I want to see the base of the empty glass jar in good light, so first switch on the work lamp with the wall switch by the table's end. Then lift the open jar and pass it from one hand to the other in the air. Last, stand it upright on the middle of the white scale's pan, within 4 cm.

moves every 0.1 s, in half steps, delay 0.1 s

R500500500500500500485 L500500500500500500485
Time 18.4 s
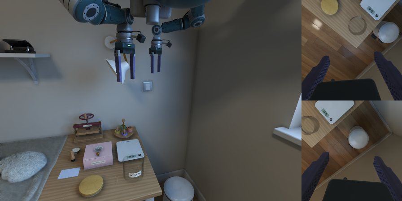C518 R510527474500600500547500588080e562452463 L475528400500600500547500588080e458471347

R499496506502502502500
R496490516503504504470 L498504500500502500470
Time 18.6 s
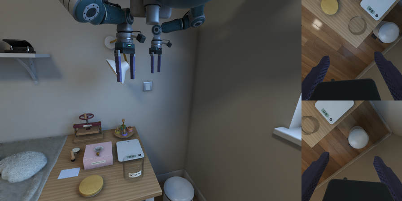C518 R510527474500600501548499588076e562452463 L475528400500600500547500588075e458471347

R493482533509508507500 L496506499500504500500
R491472553515514510468 L496506497500504500469
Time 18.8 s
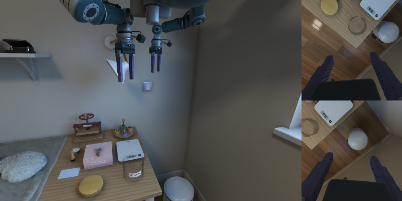C518 R509525478497600504550498586053e562450464 L475529400500600500549500587052e458471347

R488462571520518515500 L496504497500504500500
R485454583522522519471 L496506499500506500486
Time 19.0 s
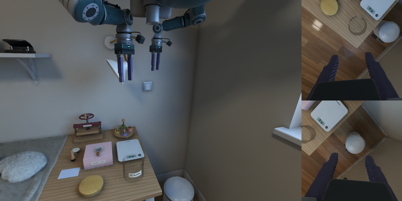C518 R507521485492599511556495583035e563447464 L475529399500600500550500587035e458471346

R484450589524522519500 L496508499500508500500
R483448593526524520477 L494510499500508500500
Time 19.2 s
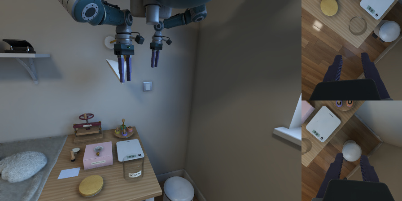C518 R506518492488598517561493579022e564444465 L474530399500600500551500586034e458471346

R483448593525524522500 L492512497500510500500
R485448593525524522487 L492512497500510500500
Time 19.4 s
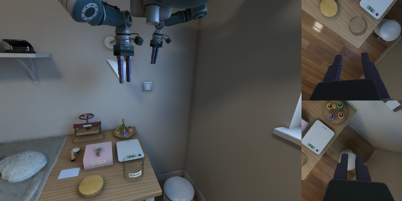C518 R504511503482594529569491571001e565441465 L473531399500600500555500584034e457471346

R485446593525524522500 L492512497500510500500
R485446593526524520500 L492512499500510500500
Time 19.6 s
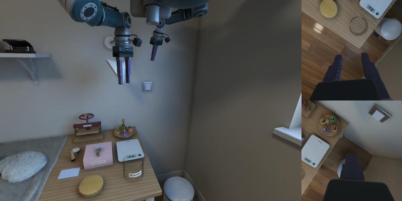C518 R503508510479591536574491567000e565440466 L473532399500600500557500582034e457471346

R485446593528524520500 L492514499500510500500
R486446591526524520500 L492512497500510500500
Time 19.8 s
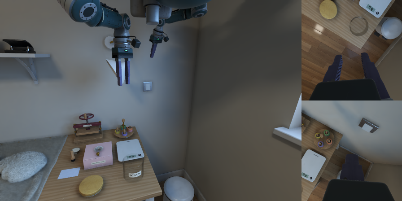C518 R502502519477586545580490560000e564441466 L472534399500600500560500580034e457471345

R486446591526522520500 L492512497500510500500
R488446591526524520500 L492512497500510500500
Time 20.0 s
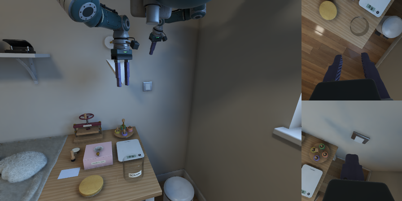C518 R500496530474579556586492551000e562443466 L471535398500600500563500578034e457471345

R488446591528524520500 L492512497500508500500
R488444591527524522500 L494510499500508500500
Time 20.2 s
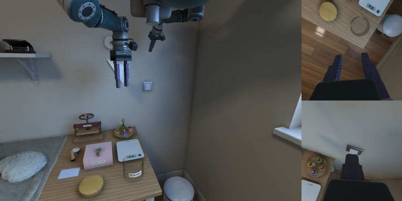C518 R500492536474574562589493545000e560446466 L471536398500600500565500576034e457471345

R489448585526522520500 L496508499500506500500
R490452577522520517500 L498504500500504500500
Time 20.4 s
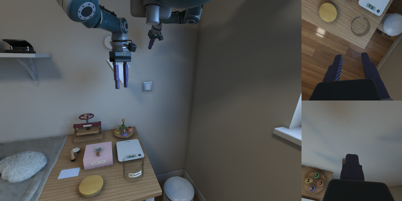C518 R498486545474567570593496537000e556449466 L470537398500600500567500575034e457471345

R492464561518516513500 L496504497500504500500
R494472544515512510500 L496504499500504500500
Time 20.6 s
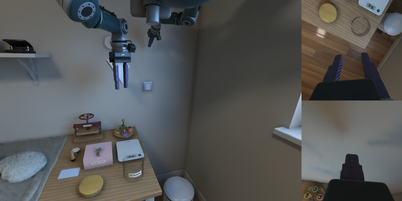C518 R498482552476560576595499531000e551451466 L470537398500600500568500574034e457471344

R497484524 L498504500
R496492512
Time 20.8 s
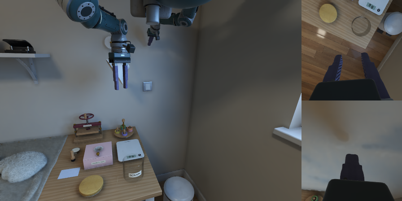C518 R497480554476558578596500529000e549451467 L469538398500600500568500573034e457471344

hold
L500500500
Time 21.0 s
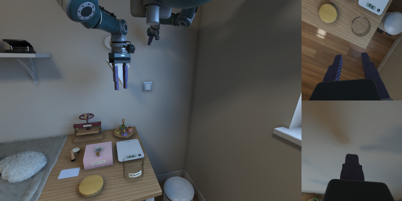C518 R497480555476558578596500529000e548451467 L470538398500600500568500573034e457471344

hold
R500502498
R500506500 L500504500
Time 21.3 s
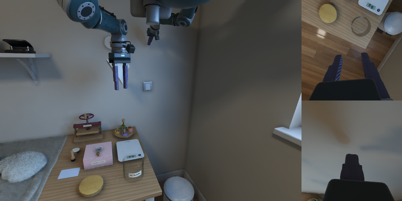C518 R497480555476558578596500529000e548451467 L470538398500600500568500573034e457471344

R500510500e502510500 L500510500e498510500
R500518500e502518500 L500520500e498518500
